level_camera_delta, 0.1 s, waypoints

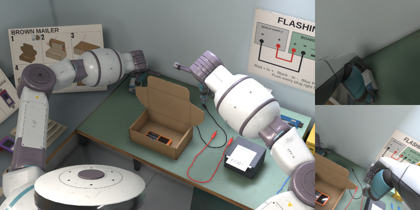R 136 1016 1109, -9 99 5, 51 1 86, 20, tips 21 38 153, 30 78 154, 6 78 154. L -145 1285 1500, -23 97 4, -12 1 -99, 81, tips 22 -7 153, 30 -110 155, 6 -109 154. Base. Camera 1306, -3 69 72, 100 4 0

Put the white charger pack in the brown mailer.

R500500500500500499499t500500500i500500500m500500500 L501501499499500499488t500492500i500508500m500507500 B500500500
